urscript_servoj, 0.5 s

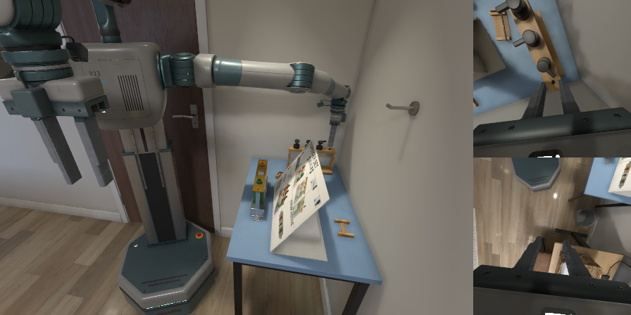R joints 110 5 -96 76 -70 90 -91, 623 66 1218, 0 1 -100, 33 94 1, 52. L joints 84 69 116 54 -100 -72 -67, 57 944 935, 2 0 -100, -82 57 -1, 30. Torso joints 808. Base. Camera 992 262 1431, -86 16 -48, 19 98 -1
servoj([1.9143, 0.0913, -1.6781, 1.3350, -1.2212, 1.5719, -1.5810]) # right
rq_move(151) # right
servoj([1.4716, 1.2073, 2.0316, 0.9459, -1.7432, -1.2588, -1.1736]) # left
rq_move(194) # left
set_torso([0.808])
set_base([0.000, 0.000, 0.0000])

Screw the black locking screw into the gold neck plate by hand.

servoj([1.4517, 1.2139, 2.0626, 0.9317, -1.7544, -1.2442, -1.1631]) # left
